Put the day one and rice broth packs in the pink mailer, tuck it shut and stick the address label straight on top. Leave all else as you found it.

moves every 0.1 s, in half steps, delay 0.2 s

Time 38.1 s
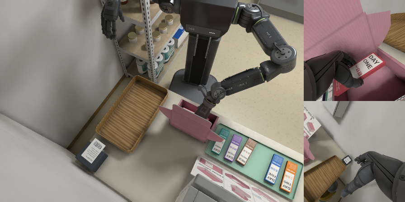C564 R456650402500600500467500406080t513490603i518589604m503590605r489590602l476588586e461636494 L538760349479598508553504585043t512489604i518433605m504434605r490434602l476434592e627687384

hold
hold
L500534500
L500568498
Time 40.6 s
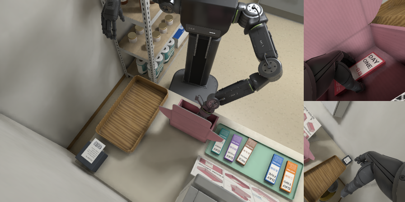C564 R457650402500600500467500406080t513490603i518589604m503590605r489590602l476588586e461636494 L538786349479597508553504585062t512499604i517425605m504425605r490424602l477423591e622705383

Lt500498500
Ll500499500
Lt501498500
hold
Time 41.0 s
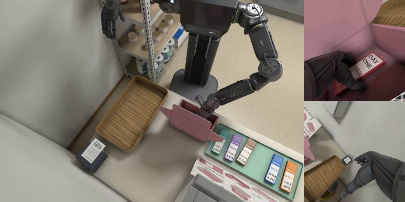C564 R457650402500600500467500406080t513490603i518589604m503590605r489590602l476588586e461636494 L538786349479597508553504585059t513497605i517425605m504425605r490424602l477424591e622705383

hold
L502456502
L502412502e516436498
Re498496500 L504374500500498500500e520410498
L510370501500496500500e520404502
L529394495500484500500e529430507
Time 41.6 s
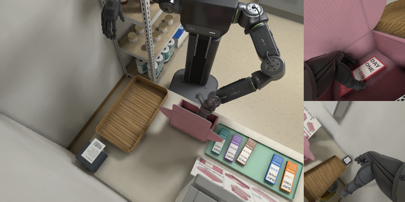C564 R457650402500600500467500406080t513490603i518589604m503590605r489590602l476588586e461636494 L538778349479597508553505585059t513496605i517425605m504425605r490424602l477424591e623702383

L547422486500472500500
L566456478502460500500t500501500
L573476475502456500500
L577488471500454500500
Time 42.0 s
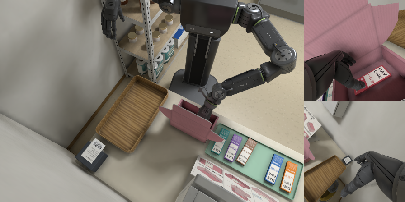C564 R457650403500600500467500406080t513490603i518589604m503590605r489590602l476588586e461636494 L544761347478597505541505591059t513496605i517425605m504425605r490424602l477424591e631689385

L575494469500454500500
L575498467500454500500e529500511
L574500465500454500500
L574502463500454498500
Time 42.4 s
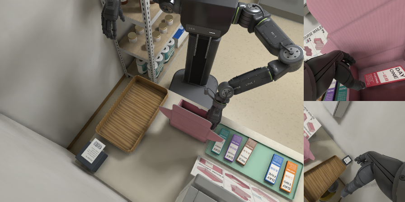C564 R457650402500600500467500406080t513490603i518589604m503590605r489590602l476588586e461636494 L556759341477597500516504599059t513497605i517425605m504425605r490424602l477424591e638689387

L574504463500454498500
L574506461500454498500
L574508459498454500500
L574508457498452500500e502506500
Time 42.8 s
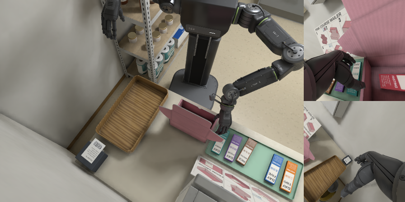C564 R457650402500600500467500406080t513490603i518589604m503590605r489590602l476588586e461636494 L567760336478597495493504600059t513497605i517425605m504425605r490424602l477424591e641690388

L572510457498452500500
L573510455500454498500
L573512455500454498500
L573512453500454498500
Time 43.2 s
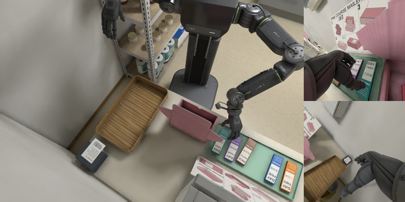C564 R457650402500600500467500406080t513490603i518589604m503590605r489590602l476588586e461636494 L581762327480597488463504593059t513497605i517425605m504425605r490424602l477424591e642691389

L573514453498454500500
L573514451498454500500e483514490
L573514451498454500500e477512488
L575514449498454498500e473512489
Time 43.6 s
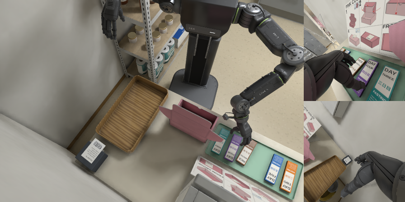C564 R457650402500600500467500406080t513490603i518589604m503590605r489590602l476588586e461636494 L591764319484597484443504582059t513497605i517425605m504425605r490424602l477424591e642693388

L571514450500456498500e467516487
L550510464500468500500
L528504481
hold
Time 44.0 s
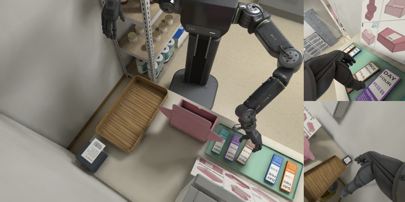C564 R457650402500600500467500406080t513490603i518589604m503590605r489590602l476588586e461636494 L604767310489597481423504563059t513497605i517425605m504425605r490424602l477424591e638696386

hold
hold
hold
L504524502
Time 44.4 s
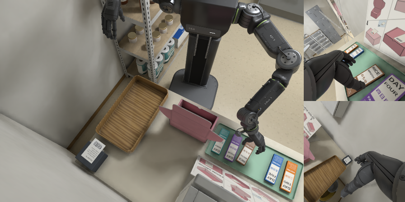C564 R457650402500600500467500406080t513490603i518589604m503590605r489590602l476588586e461636494 L606767309489597480421504561059t513497605i517425605m504425605r490424602l477424591e637696386

L510550501
L514572501
L516574501500498500500
L510554503
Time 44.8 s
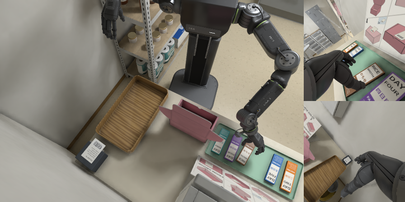C564 R457650402500600500467500406080t513490603i518589604m503590605r489590602l476588586e461636494 L606772309490597480421504561059t513497605i517425605m504425605r490424602l477424591e636698386

hold
L502508504498500500500
hold
L502498502
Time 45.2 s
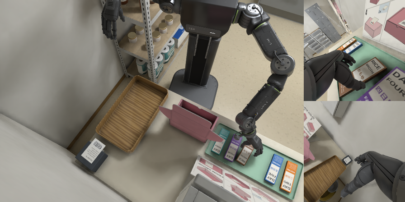C564 R457650402500600500467500406080t513490603i518589604m503590605r489590602l476588586e461636494 L608780309490597480420504560059t513497605i517425605m504425605r490424602l477424591e635703386

hold
L502500502
L500504502
L500510502500502500500
L500516502
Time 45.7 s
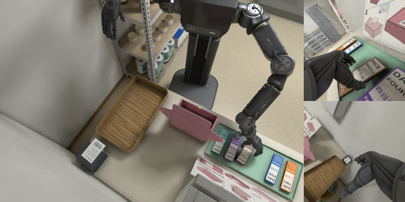C564 R457650402500600500467500406080t513490603i518589604m503590605r489590602l476588586e461636494 L608780309490597479420504560059t513497605i517425605m504425605r490424602l477424591e635704386

L502520502
L502524502
L500522502
hold
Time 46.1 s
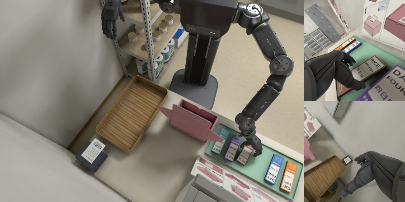C564 R457650402500600500467500406080t513490603i518589604m503590605r489590602l476588586e461636494 L608783309490597480421504561059t513497605i517425605m504425605r490424602l477424591e634705386

hold
hold
Lt500495500i500505500m500506500r500505500l500505500
Lt500490500i500511500m500511500r500511500l500511500
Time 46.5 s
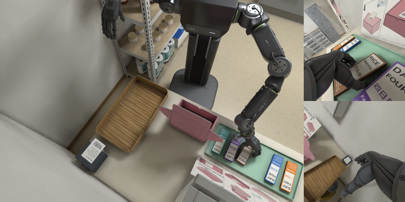C564 R457650402500600500467500406080t513490603i518589604m503590605r489590602l476588586e461636494 L608786309490597480421504561059t513497605i517425605m504425605r490424602l477424591e633707386

Lt500489500i500512500m500512500r500512500
Lt499490500i500505500m500505500r500505500l499506499
Lt499500500m500500499r500505500l499500499
Lt500493499i500503499m500501499r500501500l499502500
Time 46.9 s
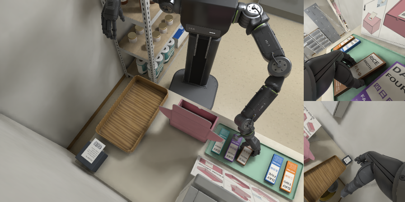C564 R457650402500600500467500406080t513490603i518589604m503590605r489590602l476588586e461636494 L608786309490597480421504561045t513492605i517433605m504434605r490434602l477435592e633707386

Lt500486498i500507499m500503499
Lt501481497i500509499m500505499r500502499l500502500
hold
Lt500481497i500511499m500507499l501502500
Lr500502500
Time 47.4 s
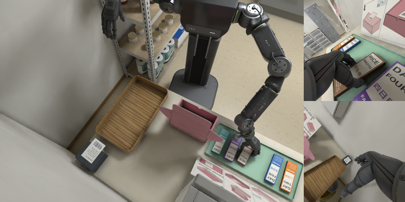C564 R457650402500600500467500406080t513490603i518589604m503590605r489590602l476588586e461636494 L608786309490597480421504561042t514490604i518435605m503435605r489435602l477436592e633707386

hold
Lt499481497m500506499
hold
Rt500502501i500498501m500497500r500497500l500498501 L502496502
Rt500508501i500492501m500492500r500492500l500494503 L502480502e498484496
Rt500511501i500488501m500488500r500488500l500492504 L500460504
Rt500512500i500488500m500488500r500488500 L493432515500508500500
Rt500512500i500489500m500488500r500488500l501494503 L483414533500518500500
Rt500512500i500489500m500488500r500488500l501491502 L471414552500530500500
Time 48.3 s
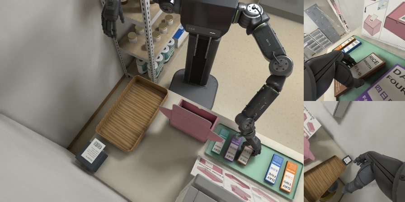C564 R457650402500600500467500406065t513500605i518577605m503578605r490578602l476581589e461636494 L608781309490597480421505562042t514490604i517435606m503435605r489435602l477436592e635703386

Rt500514500i500488500m500488500r500488500l500487502 L462426563500540500500
Rt500513500i500489500m500488500r500488500l500486501 L451438568500546500500
Rt500511500i500490500m500489500r500490500l500489500 L443446567502550500500e542466522
Rt500502500i500494500m500495500r500495500l500495500 L436448564502550500500e529466517
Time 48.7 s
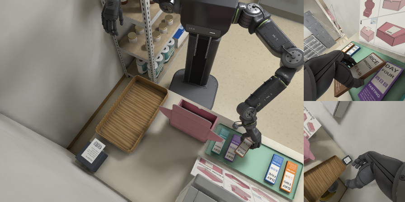C564 R457650403500600500467500406036t513515605i518563605m503564605r490564602l477567592e461636494 L602768318486597481435505576042t514490604i517435606m503435605r489435602l477436592e645695390

Rt500503500i500496500m500496500r500497500l500496500 L432450560502550500500
Rt500502499i500497499l500497500 L428454558500548500500
Rt501511498i500494499m500496499 L423458553500550500500
Rt500501500i500499500m500499500r500499500 L419464551502550500500
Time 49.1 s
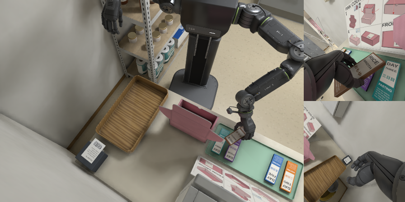C564 R457650402500600500467500406025t513520605i518557606m503558605r490558602l477561592e461636494 L593761327482597486455505589042t514490604i517435606m503435605r489435602l477436592e649691392

Rt500507498i500496499m500498499 L415468546502550500500
Rt499496501i500503500m500501500 L412476544502550502500e481482490
L410482542500548502500
L408490540500548502500
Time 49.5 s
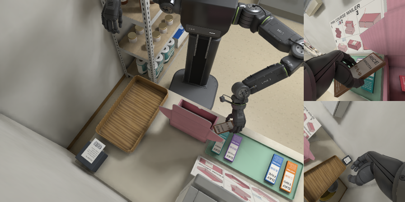C564 R457650402500600500467500406015t513526603i518553604m503555605r490557602l477559592e461637493 L577755336479598492485505599042t514490604i517435606m503435605r489435602l477436592e649688392

L406494537500548500500t498481497l499501500
L406502535500550500500
L406508533500550500500e448496477
L407514529500548502500
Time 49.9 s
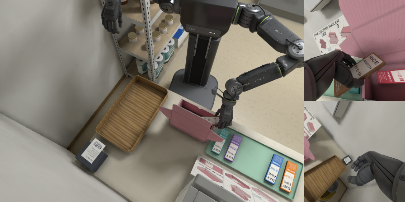C564 R457650402500600500467500406021t512522604i518557605m503556605r490557602l477559592e461636494 L562754342478598498513504599042t513490604i517435606m503435605r489435602l476436592e643687389

L407520527500548502500
L407524527500548502500
L411526524500546500500
L438518518500532502500
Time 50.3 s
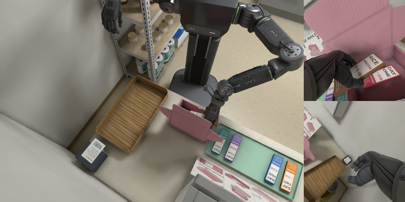C564 R457650402500600500467500406021t512522604i518557605m503556605r490557602l477559592e461636494 L546757347478598505540504592042t513490604i517435606m503435605r489435602l476436592e633687385

L467510511500518502500
hold
hold
hold
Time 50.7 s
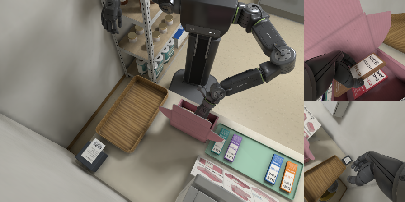C564 R457650402500600500467500406021t512522604i518557605m503556605r490557602l477559592e461636494 L538760349479597508553504585042t513490604i517435606m503435605r489435602l476436592e627689384

hold
hold
Ll501502500
R504498504
hold
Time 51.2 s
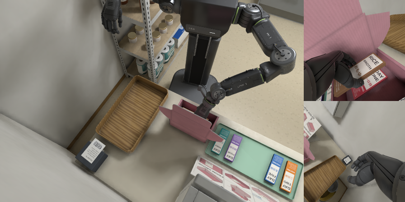C564 R457650402500600500467500406021t512522604i518557605m503556605r490557602l477559592e461636494 L538760349479597508553505585042t513490604i517435606m503435605r489435602l476436592e627689384

hold
hold
hold
L502540502e488518497
Re500500496 L502580502
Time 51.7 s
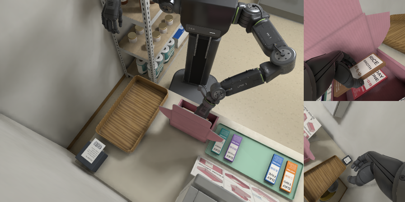C564 R457650403500600500467500406021t512522604i518557605m503556605r490557602l477559592e461636494 L538760349479597508553505585042t513490604i517435606m503435605r489435602l477436592e628689384

L502608502
L500604502500500500500
L502586502
L502564504t499485498i500508499m500505499l500501500
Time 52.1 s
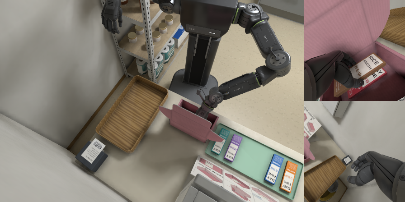C564 R457650403500600500467500406021t512522604i518557605m503556605r490557602l477559592e461636494 L538774349479597508553504585042t513490604i517435606m503435605r489435602l477436592e624697383

L502538504t500495500i500503500m500502500r500501500
Lt500501500i500499500m500499500r500499500l500499500
Lt500501500i500498500m500498500r500498500l500498500
Lt500501500i500498500m500498500r500497500l500497500
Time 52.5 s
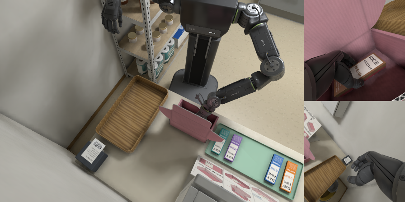C564 R457650403500600500467500406021t512522604i518557605m503556605r490557602l477559592e461636494 L538782349479597508553504585044t513491605i517435606m503435605r489435602l477436592e623703383

L502500500t500502500i500498500m500497500r500497500l500497500
Lt500505500i500494500m500494500r500493500l500493500
Lt500506500i500492500m500492500r500492500l500491500
Lt500504500
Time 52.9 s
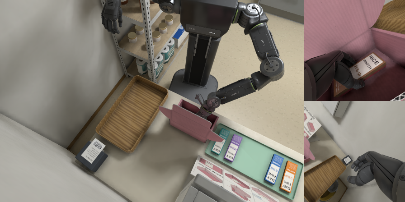C564 R457650403500600500467500406021t512522604i518557605m503556605r490557602l477559592e461636494 L538783349479597508553504585050t513494605i518431606m503431605r489431602l477431592e623704383

Lt500501500
Ll500498499
hold
Lt500499500
hold
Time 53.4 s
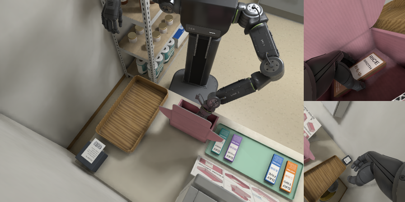C564 R457650403500600500467500406021t512522604i518557605m503556605r490557602l477559592e461636494 L538783349479597508553504585060t513498605i518425606m503425605r489425602l477424591e623704383

hold
L502456502
L502414502
Re500500498 L500378502e516414500
L500376504
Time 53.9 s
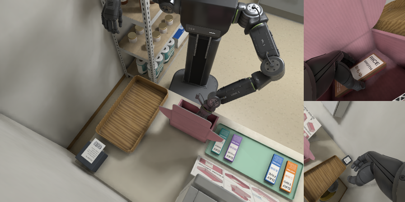C564 R457650403500600500467500406021t512522604i518557605m503556605r490557602l477559592e461636494 L538777349479597508553505585059t513497605i518425606m503425605r489425602l477425592e625700383

L502410504
L502450502
hold
hold
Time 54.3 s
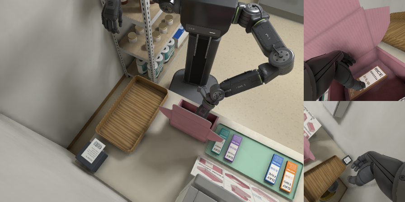C564 R457650403500600500467500406021t512522604i518557605m503556605r490557602l477559592e461636494 L538761349479597508553505585059t513497605i518425606m503425605r489425602l477425592e627689384

hold
hold
R502498504 B500503499
B499510496
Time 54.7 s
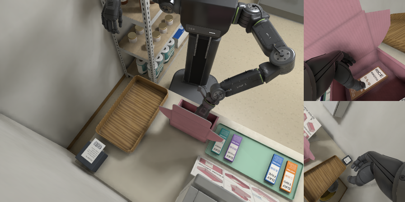C564 R457650403500600500467500406021t512522604i518557605m503556605r490557602l477559592e461636494 L538761349479597508553504585059t513497605i518425606m503425605r489425602l477425592e627689384

B498521492
B498532487
B498543483
B497552480
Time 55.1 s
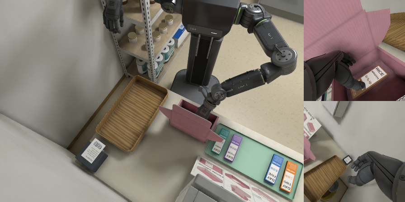C564 R461650404501600500465500406021t512522604i518557605m503556605r490557602l477559592e469636494 L542761348479597508555504584059t513497605i518425606m503425605r489425602l477425592e632689380

B497558477
L502500502 B497563475
B497566474
B496567474
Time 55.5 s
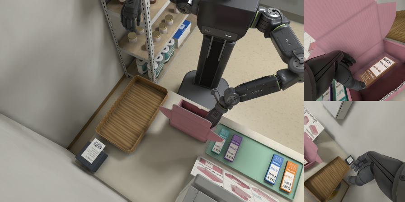C564 R479650403500600500459500409021t512522604i518557605m503556605r490557602l477559592e491636493 L556761343479597510560504580059t513497605i518425606m503425605r489425602l477425592e647689369

B496565474
B497562475
B497556478
B497549481
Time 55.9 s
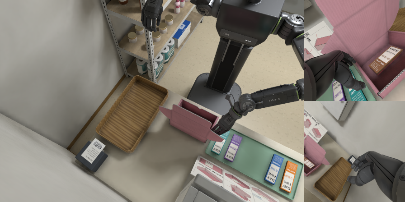C564 R499650402500600500452500412021t512522604i518557605m503556605r490557602l477559592e517636491 L571761336480597511566504575059t513497605i518425606m503425605r489425602l477425592e663689356

B497540484
B498530488
B499518493
B500508497
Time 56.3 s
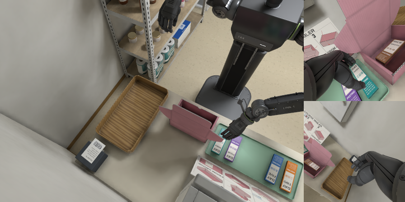C564 R512650400500600500448500415021t512522604i518557605m503556605r490557602l477559592e534636489 L580761331481597513569504572059t513497605i518425606m503425605r489425602l477425592e673689346

hold
hold
hold
hold
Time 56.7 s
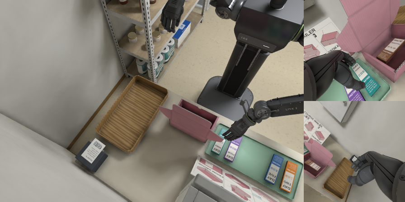C564 R512650400500600500447500415021t512522604i518557605m503556605r490557602l477559592e536636488 L580761330481597513570504572059t513497605i518425606m503425605r489425602l477425592e674689345

hold
hold
hold
hold
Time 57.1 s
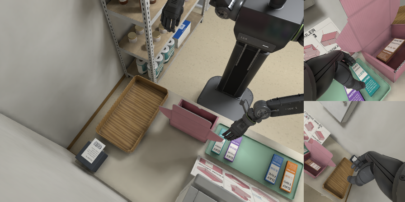C564 R513650400500600500448500415021t512522604i518557605m503556605r490557602l477559592e536636488 L581761330481597513570504572059t513497605i518425606m503425605r489425602l477425592e675689345

hold
hold
L504498500502500502500i500499500m500501500r500501500l499500500
L505492492507496513500t500494500i500505500m500506500r500506500l500505500
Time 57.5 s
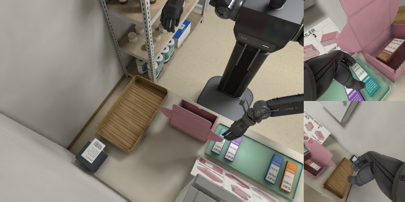C564 R512650400500600500447500415021t512522604i518557605m503556605r490557602l477559592e536636488 L581761330481597513570504572059t513497605i518425606m503425605r489425602l477425592e675689345

L507488485516492524500t500488500i500510500m500512500r500512500l500510500
L510484479521488532500i500510500m500512500r500512500l500509499
L510482477525486536500t500489500i500510500m500512500r500512500
L510482475525486538500t500490500i500511500m500505500r500505500l499505499
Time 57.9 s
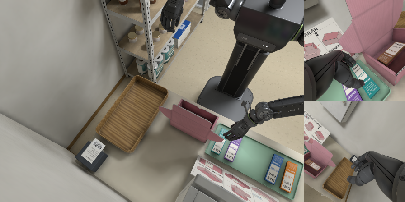C564 R512650400500600500448500415021t512522604i518557605m503556605r490557602l477559592e536636488 L581759329471594518567506574041t513488605i518433606m503435605r489435602l478436593e679691345

L508482475524486540500t499497500i500506500m500505500r500505500l499504500
L506484474525486538500t499497500i500505500m500503500
L504484474527486539500t500498499i500503499m500502499l500502500
L502484474527486539500t501492498i500506498m500502499
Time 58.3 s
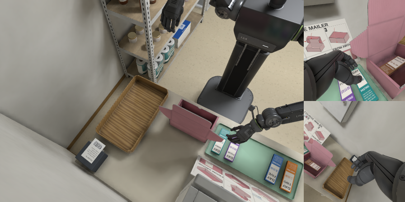C564 R513650400500600500448500415021t512522604i518557605m503556605r490557602l477559592e536636488 L581756325450582528559509580026t513481605i518442606m503442605r489442602l477440592e686697346

L502484474525486538500t500499500i500501500m500501500
L500484474525486538500t500494499i500503500m500502500
L498484474525486538500t501490498i500505499m500503500
L496484474525486538500t500501500i500498500m500499500
